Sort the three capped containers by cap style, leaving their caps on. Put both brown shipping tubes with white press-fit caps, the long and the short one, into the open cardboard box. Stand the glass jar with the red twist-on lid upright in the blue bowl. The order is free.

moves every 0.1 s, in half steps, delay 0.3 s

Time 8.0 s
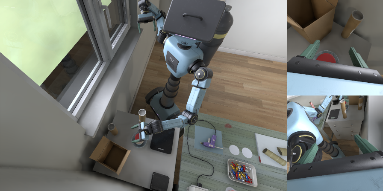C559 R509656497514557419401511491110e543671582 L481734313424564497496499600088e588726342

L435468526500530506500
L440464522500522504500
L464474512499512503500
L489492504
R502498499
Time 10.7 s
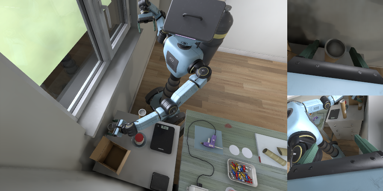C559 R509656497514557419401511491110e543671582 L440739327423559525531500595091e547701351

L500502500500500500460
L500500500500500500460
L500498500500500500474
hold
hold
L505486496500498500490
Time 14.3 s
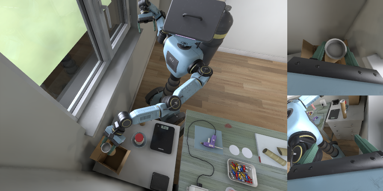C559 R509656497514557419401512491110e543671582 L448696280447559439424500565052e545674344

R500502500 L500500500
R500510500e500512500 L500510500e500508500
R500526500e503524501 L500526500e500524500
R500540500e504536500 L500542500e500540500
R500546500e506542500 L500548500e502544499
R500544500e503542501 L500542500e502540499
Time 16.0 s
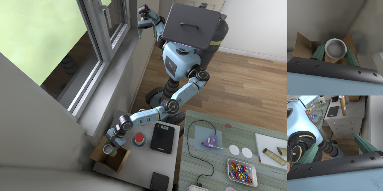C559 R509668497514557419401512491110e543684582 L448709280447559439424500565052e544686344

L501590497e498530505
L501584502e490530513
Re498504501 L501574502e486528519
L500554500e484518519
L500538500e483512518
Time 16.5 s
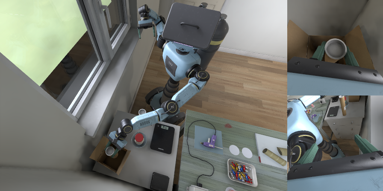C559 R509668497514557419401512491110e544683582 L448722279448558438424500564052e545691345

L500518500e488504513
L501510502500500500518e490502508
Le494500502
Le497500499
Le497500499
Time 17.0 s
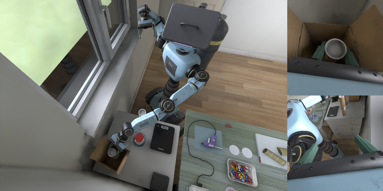C559 R509668497514557419401512491110e543684582 L448738279448558438424500565052e542696350

Le497500499
Le497502499
Le497502499
Le497500499
Le497500499
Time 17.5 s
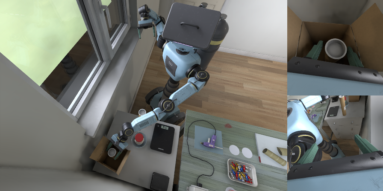C559 R509668497514557419401512491110e543684582 L448738279448558438424500565070e541696350

Le497500499
Le497500499
Le497500499
Le499498496
Le499498496
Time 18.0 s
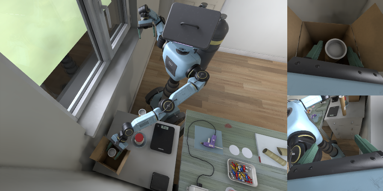C559 R509668497514557419401512491110e543684582 L448738279448558438424500564070e541696350

L500496500
L506490509
L513484516
L521482520500502500500
L521478526500506500500
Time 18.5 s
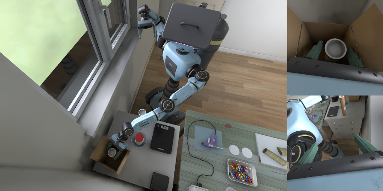C559 R509668497514557419401512491110e543684582 L448738279448558438424500565070e542696350

L529470540500510500500
L537462550499514503504
L546458559500520504500e585492444
L551456568498528505517
L556454574498532505500
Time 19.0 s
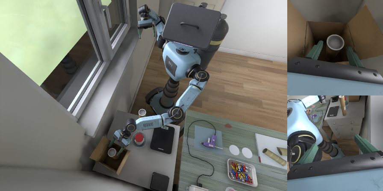C559 R509668497514557419401512491110e543684582 L453734285446558439425500567070e557699335

L557456576498532505519
L557456576497534503500
L557458578499534503505
L557458576500532504500
L557460578498534505500
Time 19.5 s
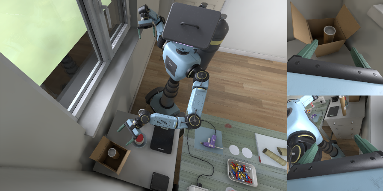C559 R509668497514557419401512491110e543684582 L469721305430554454444499583105e582697322

L557460578498534505500e570472491
L559460577498532505500
L559458577498530505500
L559458577500528504500
L556460570499522503500
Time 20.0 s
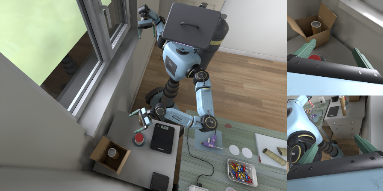C559 R509668497514557419401512491110e543684582 L485710326417551476472499596110e602692317

L551464561499512503500
L532476541501506502500
L511490517
hold
hold
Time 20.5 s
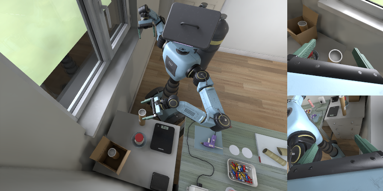C559 R509668497514557419401512491110e543684582 L502700345412547493492500600110e617686318

hold
L500500500
L497508499
L490534497
L482562499498502501495
L477580496
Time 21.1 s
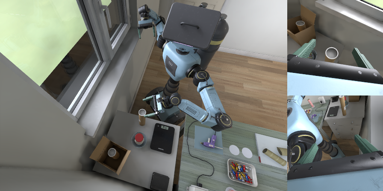C559 R509668497514557419401512491110e543684582 L503698347412547494493500600110e618686318

L477580496500500500485e483524500
L482562499e483518500
L488538498
L496520500
hold
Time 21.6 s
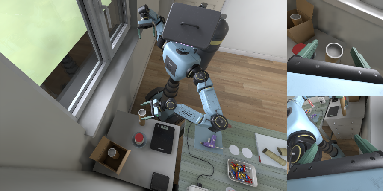C559 R509668497514557419401511491110e543684582 L499715347412547495494500600091e615691318

L500500500
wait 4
L500498500
hold
hold
L500500500500500500460
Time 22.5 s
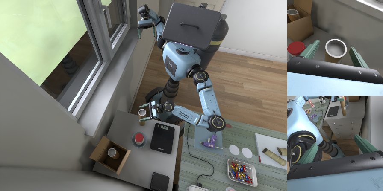C559 R509668497514557419401512491110e543684582 L497720346412547495494500600090e614694318

L500500500500500500460
L500500500500500500465
hold
hold
hold
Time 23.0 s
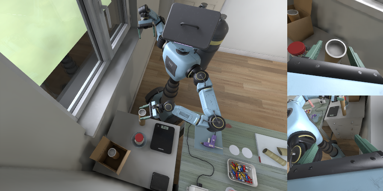C559 R509668497514557419401512491110e543684582 L497720346412547495494500600067e614693318

L500500500500500500490
L499478498500500500490
L499448496500498500490
L494420485500494500500
L486404471500488500500
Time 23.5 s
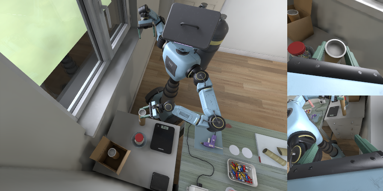C559 R509668497514557419401512491110e543684582 L497720346412547495494500600052e614693318

L475404454500482500500
L470410441501478502500
L465418430501476502500e458470498
L460426423498476501500
L456434417498474501500
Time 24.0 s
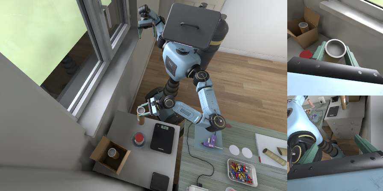C559 R509668497514557419401511491110e543684582 L494699340413548487486500599052e609687317

L456442412501474502500
L455448410501474502500
L454456408500474500500
L451464405498474501500
L450472402498474501500
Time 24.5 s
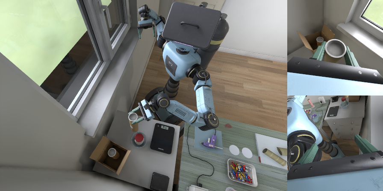C559 R509668497514557419401512491110e544683582 L482679318418547468463500593052e595681317

L449482400500476500500
L448490398500476500500
L450502404498478501500
L454514413498482501500
L460520421498486501500
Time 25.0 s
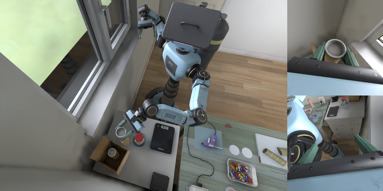C559 R509668497514557419401511491110e544683582 L469670293428548450443500582052e576676322

L468528437498492501500
L473532450498496501500
L485522467
L494508490
hold
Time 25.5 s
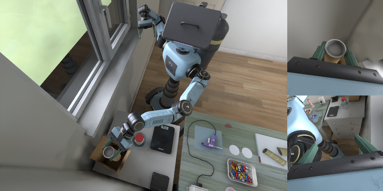C559 R509668497514557419401511491110e544683582 L457674270436548440431500573052e556671334

hold
hold
hold
hold
L500510494498500501500
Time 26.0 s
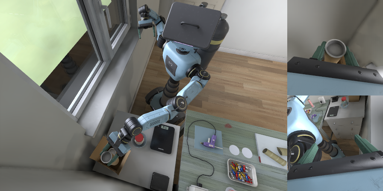C559 R509668497514557419401511491110e544683582 L455676266436547439431500572052e551669338

L501520491
L500534494
L501548497499498503500
L500572500499496503500
L501590497500494500500
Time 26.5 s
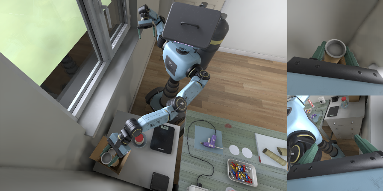C559 R509668497514557419401512491110e544683582 L455679265436546438431500572052e551671338

L499600498500490500500
L500598500500488500500
L501588502
L502576499502496499500
L502556499
